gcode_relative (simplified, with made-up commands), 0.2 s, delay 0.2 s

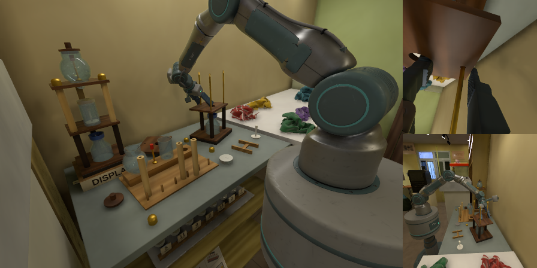R 766 104 190, 49 -49 -72, 78 62 10, 71. Base. Camera -227 411 453, 87 -27 -41, -32 -95 -6

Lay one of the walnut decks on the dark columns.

G91 G1 X-0.8 Y-0.2 Z0.1 A0.1 B-0.2 C0.0 S85.5
